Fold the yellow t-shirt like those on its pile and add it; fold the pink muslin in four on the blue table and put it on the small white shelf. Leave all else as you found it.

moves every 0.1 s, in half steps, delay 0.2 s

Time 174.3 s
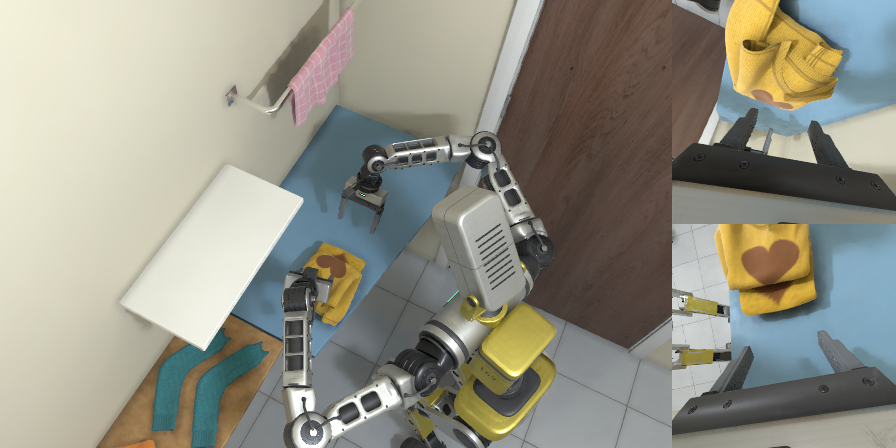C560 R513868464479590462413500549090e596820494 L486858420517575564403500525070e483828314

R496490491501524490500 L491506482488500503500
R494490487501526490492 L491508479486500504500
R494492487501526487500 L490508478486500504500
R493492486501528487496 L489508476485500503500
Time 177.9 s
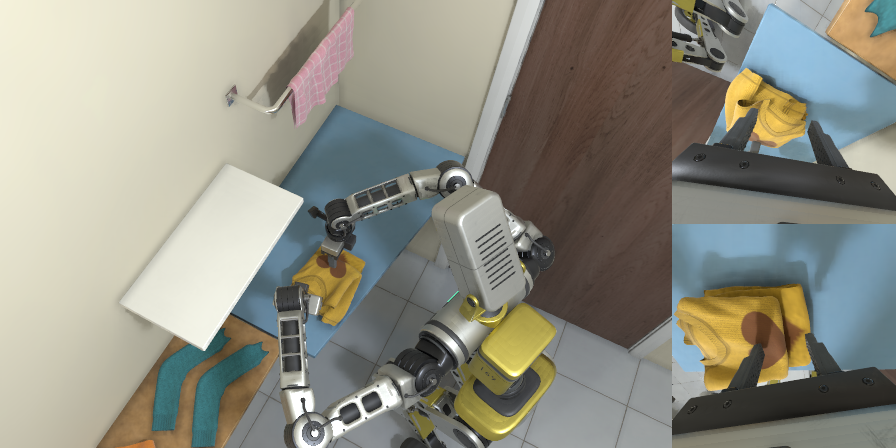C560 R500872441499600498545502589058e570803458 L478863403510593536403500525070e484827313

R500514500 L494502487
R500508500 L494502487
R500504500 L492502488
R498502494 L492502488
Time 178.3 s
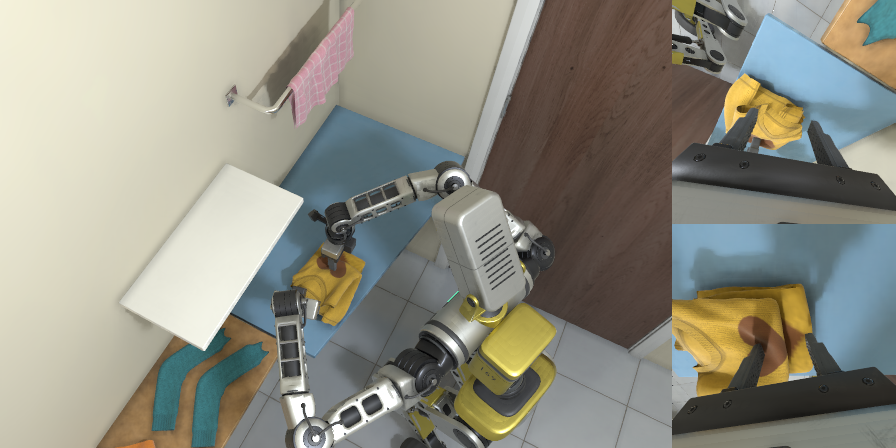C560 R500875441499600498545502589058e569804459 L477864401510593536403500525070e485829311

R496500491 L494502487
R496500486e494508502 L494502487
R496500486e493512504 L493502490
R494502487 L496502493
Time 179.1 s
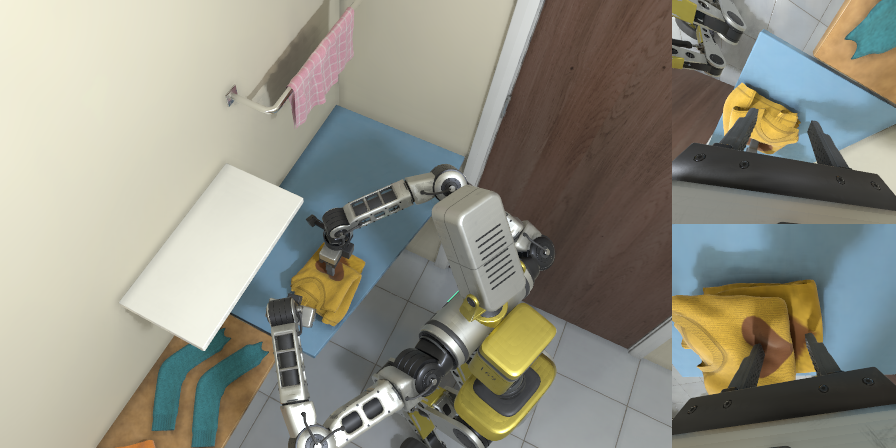C560 R499876437499600498545502589058e567807458 L474864396510593536403500525070e486833308

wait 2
R498500494
R497500488
R496500486
R496500486
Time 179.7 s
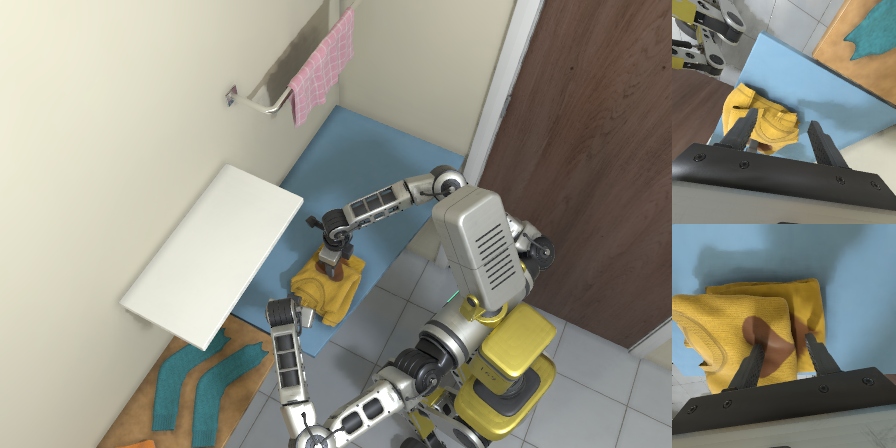C560 R499876436499600498545502589058e567807457 L474864396510593536403500525070e486833308

R496502486
R494502487
R494500487
R496498486
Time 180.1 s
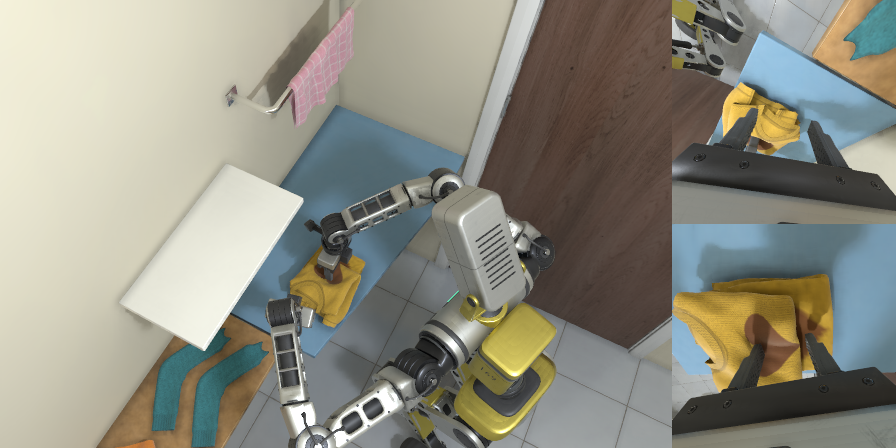C560 R498876433499600498545502589058e566807455 L474864396510593536403500525070e486833308

R497490492
R499478498500500500496
R502470503498500501500
R505468508497500502492
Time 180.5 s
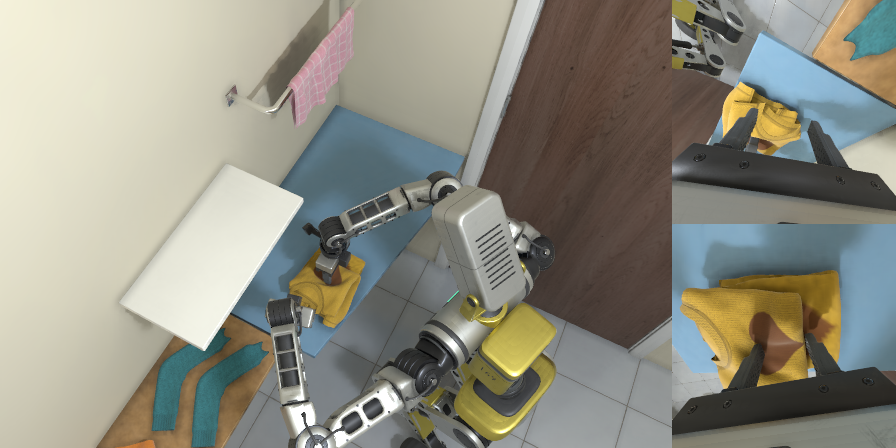C560 R497875431500600498545502589058e565807454 L474864396510593536403500525070e486833308

R510476512495500503494
R512484514493500504500
R507492510
R503498505
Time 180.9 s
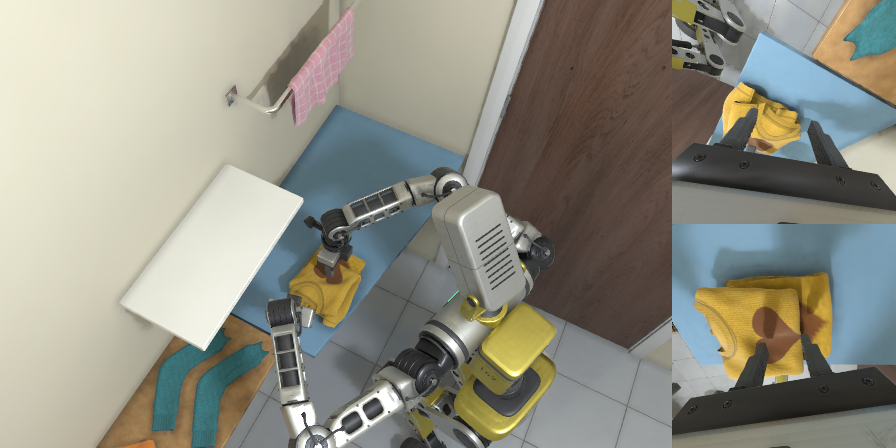C560 R498869432498600496545504589048e567805456 L474864396510593536403500525070e486833308

hold
hold
hold
hold
R503508505498508501500
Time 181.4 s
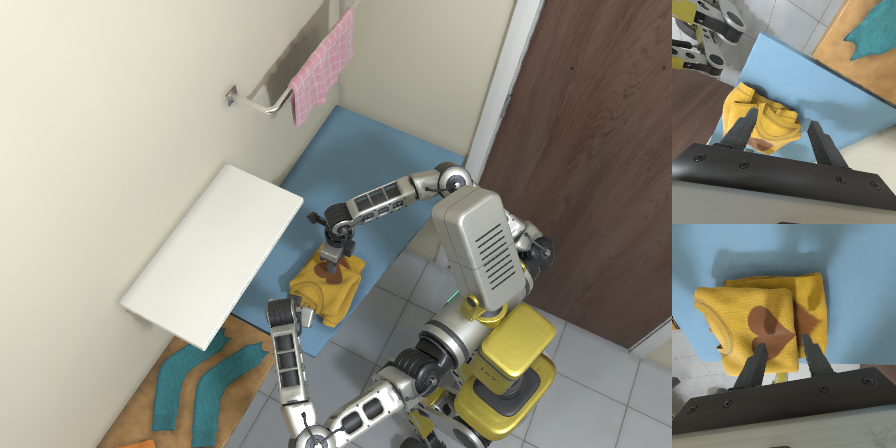C560 R499868434497600494544507589048e569804458 L474864396510593536403500525070e486833308

R507516510498514501500
R507522510500512500500
R504526507
R502526503
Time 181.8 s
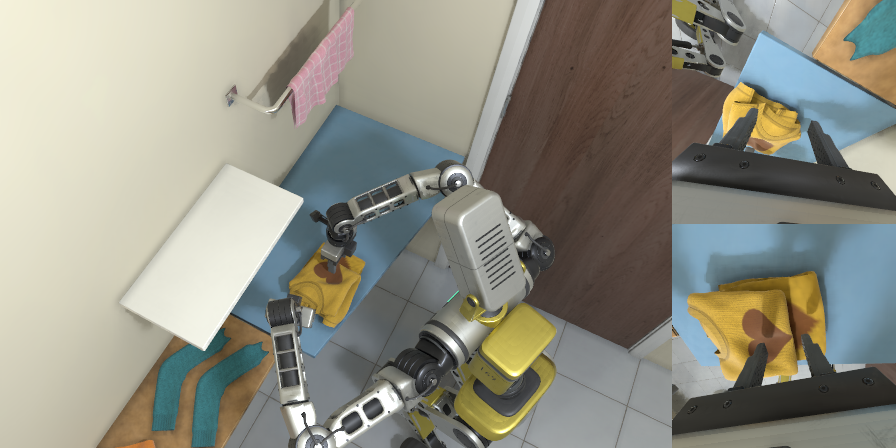C560 R500871435496600494550507586048e570804459 L474864396510593536403500525070e486833308

R499522503
R500518500
R499514498500500500491
R497506495498500501500
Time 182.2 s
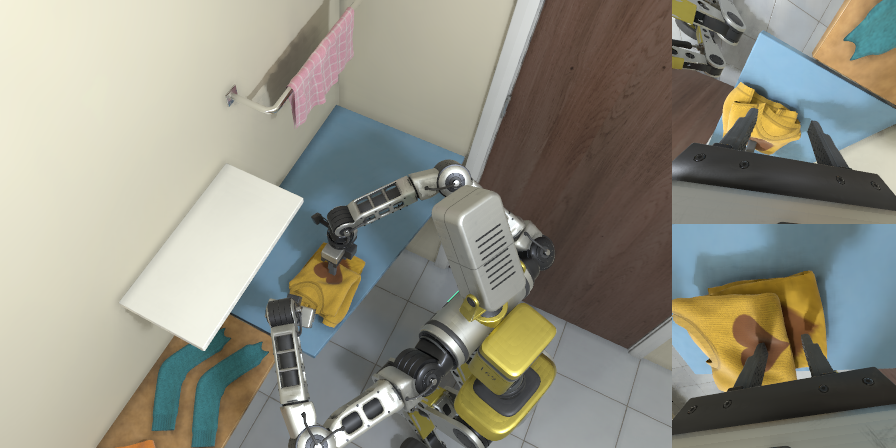C560 R500875436496600494551507586048e570805460 L474864396510593536403500525070e486833308

R495502492497500502484
R496500491496500501500
R496500493496500501494
R496500493497498502500
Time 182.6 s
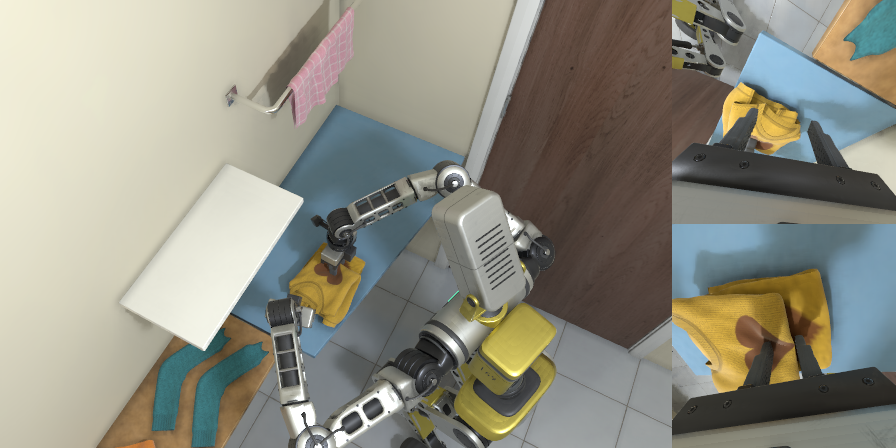C560 R499877435495600493551509586032e569806461 L474864396510593536403500525070e486833308

R496500493495498503490
R497500492495500503490
R497502495497502502496
R497500495497500502500
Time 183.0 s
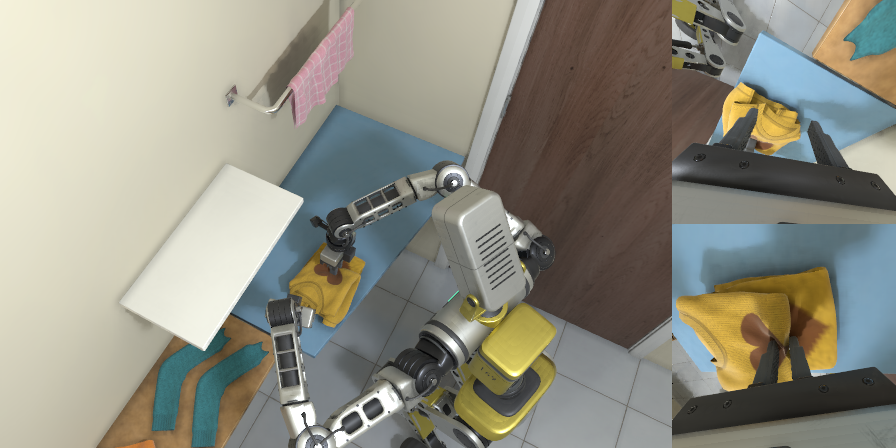C560 R499877433494599490550512586016e569807461 L474864396510593536403500525070e486833308

R497500495495500503495
R498500497495500503500
R499500498497500502500
R500500500497500502500
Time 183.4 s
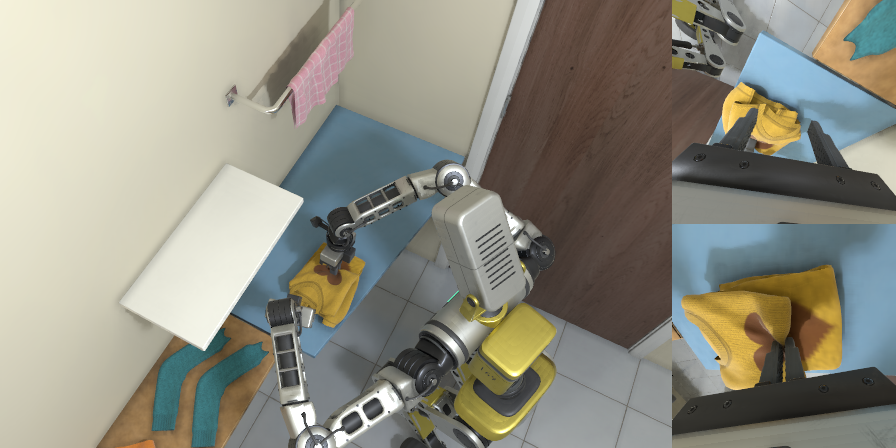C560 R498877432492599486550516585006e569807462 L474864396510593536403500525070e486833308

R500500500497500502500
hold
hold
hold
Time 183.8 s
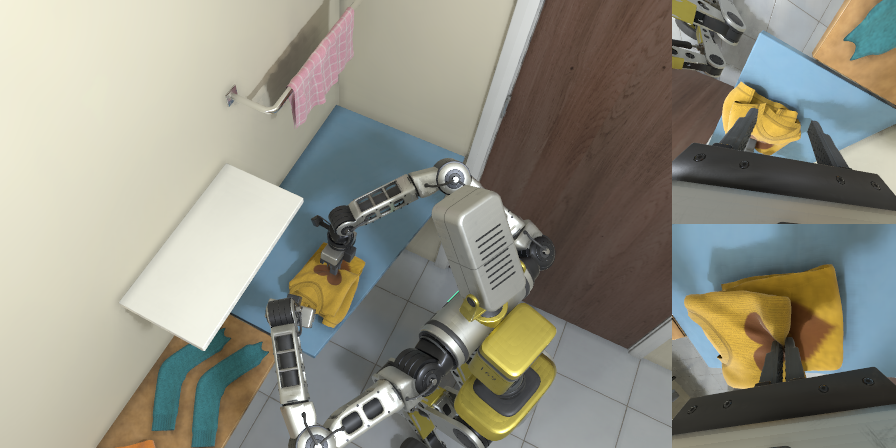C560 R498877432490598484550519585006e570807464 L474864396510593536403500525070e486833308

R500492500493500504500
R500482500487500509500
R498474501481500510500
R494468499479500511500
R494462499477498513500
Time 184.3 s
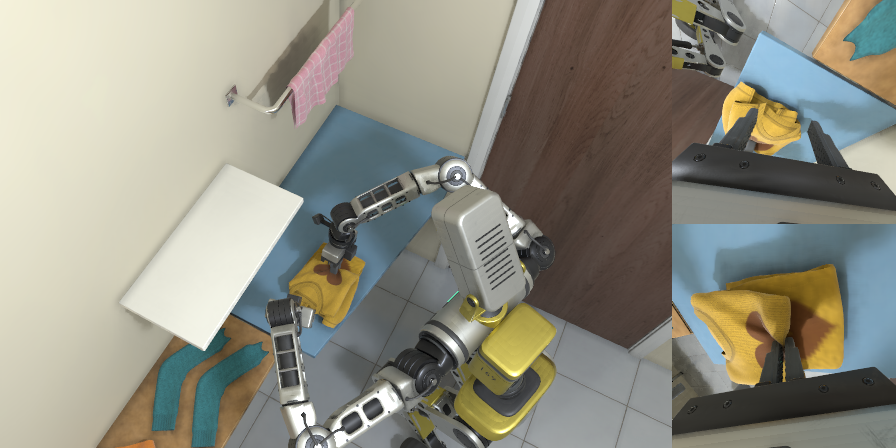C560 R498875432487597479549524584006e572807466 L474864396510593536403500525070e486833308

R494456499475498514495
R493452497477498513500
R491448494479498511500
R488448493479498511500
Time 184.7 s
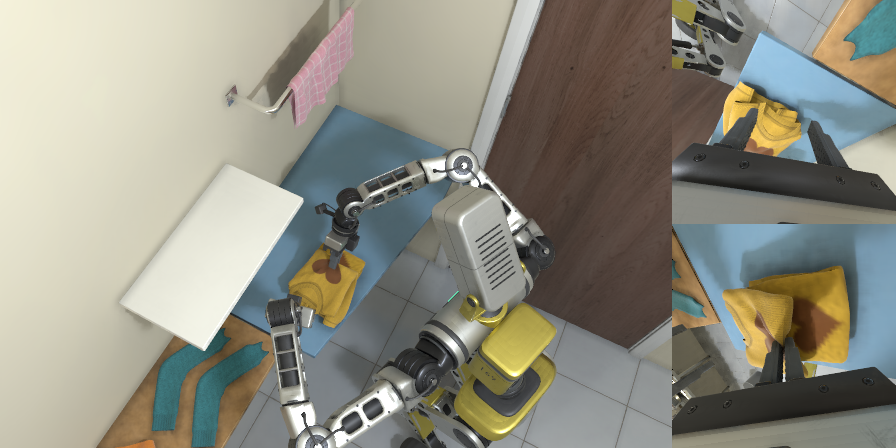C560 R497868432480592466546540579006e577809474 L474864396510593536403500525070e486833308

R487448492479498511500
R488450489481498510500
R488456489485498510500e502500503
R492474491490498507500e502498499
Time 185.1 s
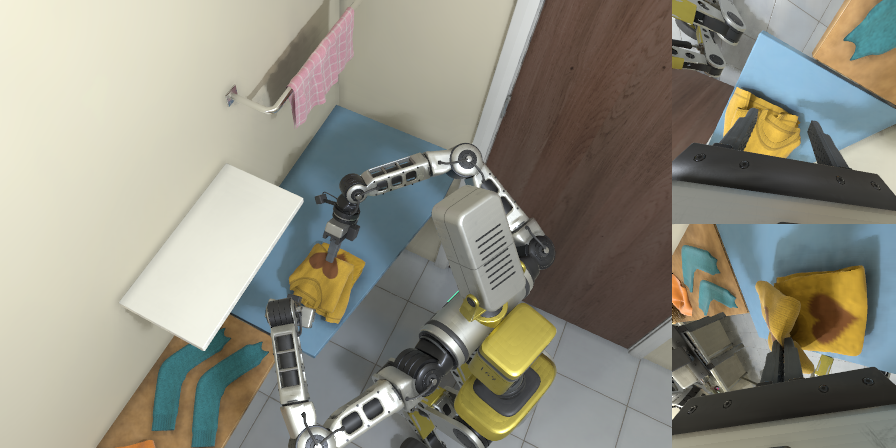C560 R495856431472582450540557571004e579810478 L474864396510593536403500525070e486833308

R497490495
hold
hold
hold
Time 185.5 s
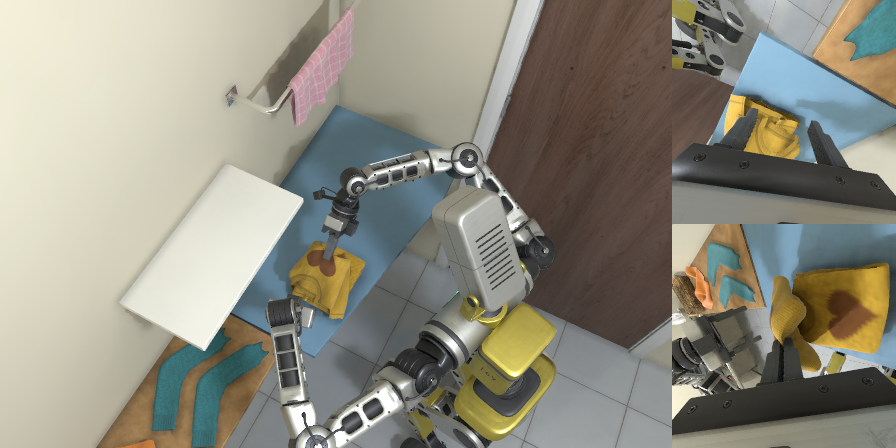C560 R493850429469577443536564567004e580811478 L474865396510593536403500525070e486833308

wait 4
R502500511497500502500
R504500521493500504500
R506500527489500505500
R508502526487500506500
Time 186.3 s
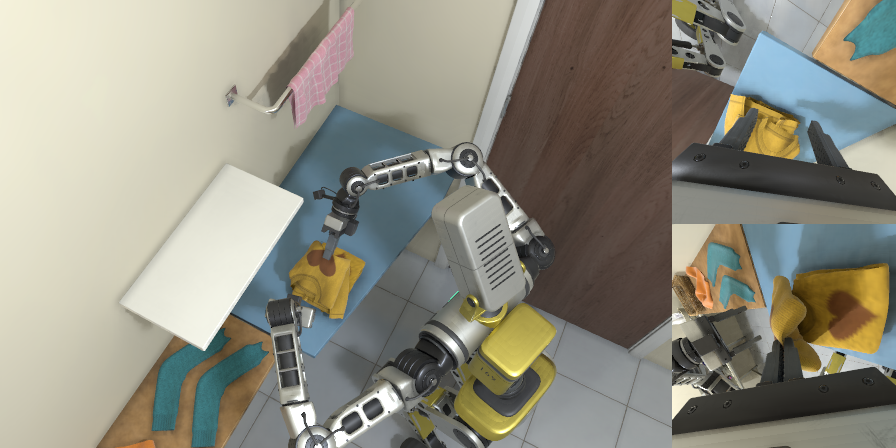C560 R493850429469576443536565567004e580811479 L474864396510593536403500525070e486833308

R509512528487500506500
R511520531486500507500
R513528530486500507500
R513532527488500508500
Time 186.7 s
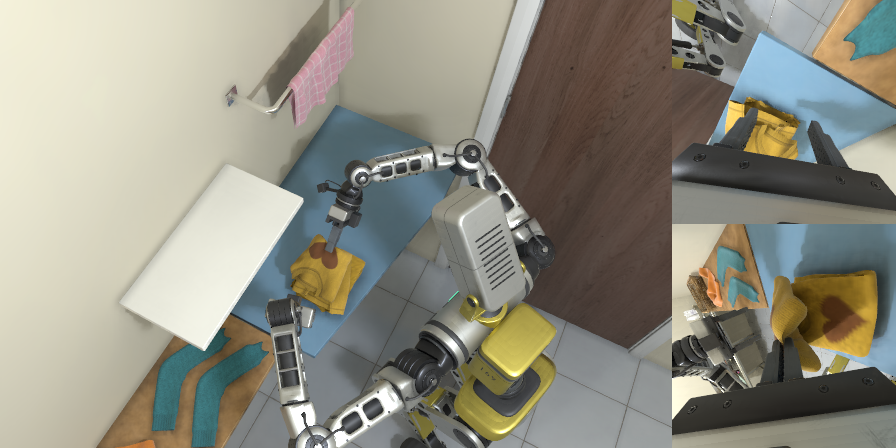C560 R495851435466570437533572561004e584816485 L474864396510593536403500525070e486833308

R515538523488500508500
R514540522487500506500
R515542519487498506500
R514542517487496506500
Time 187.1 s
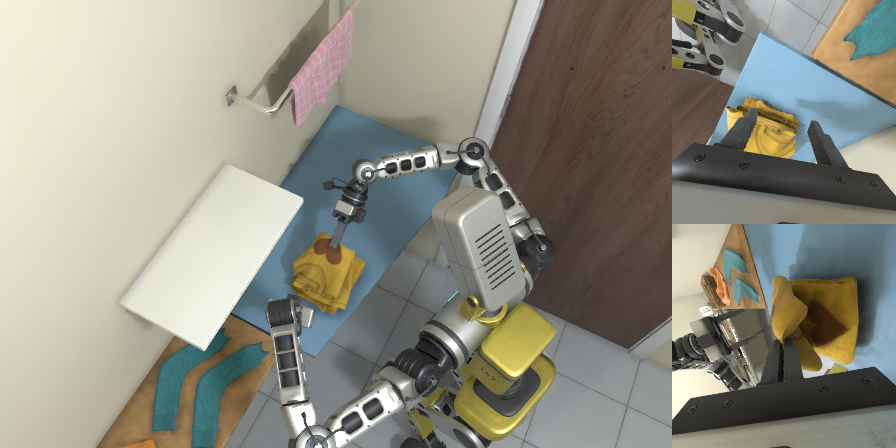C560 R497857441463563432530578555004e589824492 L474864396510593536403500525070e486833308

R513542516487496506500
R510540512487496506500
R510534508490496507500
R506528506492498505500
